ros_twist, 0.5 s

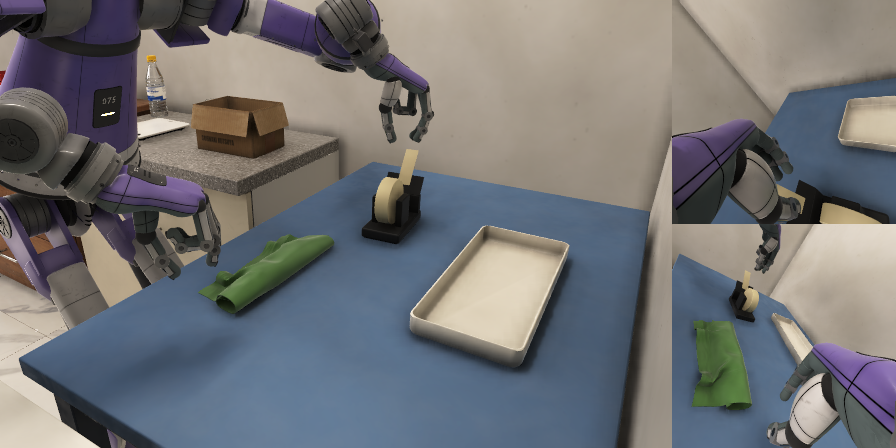R 413 -169 103, 11 13 -98, 62 77 17, 17, tips 15 24 124, 15 69 125, 6 44 74, -10 40 66. L 473 272 170, 1 -1 -100, -65 -76 0, 28, tips 15 -25 125, 23 -68 126, 6 -69 125, -10 -40 67. Base. Camera 848 -525 396, -49 76 -42, 84 54 0

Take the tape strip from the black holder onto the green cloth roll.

right_twist: {linear: {x: 0.000, y: 0.000, z: 0.000}, angular: {x: 0.00, y: 0.00, z: 0.00}}
right_gripper: {position: 0.017}
right_thumb: {thumb_x: 0.000, thumb_y: 0.000, thumb_z: 0.000}
right_index: {index_x: 0.000, index_y: 0.000, index_z: 0.000}
right_middle: {middle_x: 0.000, middle_y: 0.000, middle_z: 0.000}
right_ring: {ring_x: 0.000, ring_y: 0.000, ring_z: 0.000}
left_twist: {linear: {x: -0.067, y: 0.103, z: 0.043}, angular: {x: -0.77, y: -0.05, z: 0.98}}
left_gripper: {position: 0.028}
left_thumb: {thumb_x: 0.000, thumb_y: 0.000, thumb_z: 0.000}
left_index: {index_x: 0.000, index_y: 0.000, index_z: 0.000}
left_middle: {middle_x: 0.000, middle_y: 0.000, middle_z: 0.000}
left_ring: {ring_x: 0.000, ring_y: 0.000, ring_z: 0.000}
cmd_vel: {linear: {x: 0.000, y: 0.000}, angular: {z: 0.000}}
